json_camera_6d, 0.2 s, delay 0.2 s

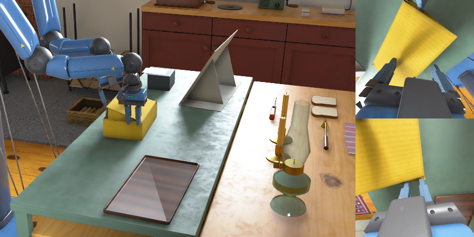R -162 8 1812, -1 89 46, 98 9 -16, 25. L -231 -66 1931, 27 91 33, -93 33 -14, 94. Base. Camera 819, 3 -92 -40
{"right": {"position": [-0.162, 0.008, 1.812], "rotation": [0.179, -0.447, 0.876, 0.984, 0.088, -0.156], "gripper": 0.025}, "left": {"position": [-0.231, -0.066, 1.931], "rotation": [0.234, 0.272, -0.934, -0.935, 0.327, -0.139], "gripper": 0.094}, "base": [0.000, 0.000, 0.000]}

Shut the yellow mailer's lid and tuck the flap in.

{"right": {"position": [-0.165, 0.022, 1.818], "rotation": [0.179, -0.435, 0.882, 0.984, 0.097, -0.151], "gripper": 0.026}, "left": {"position": [-0.232, -0.051, 1.939], "rotation": [0.234, 0.393, -0.889, -0.972, 0.067, -0.227], "gripper": 0.094}, "base": [0.000, 0.000, 0.000]}
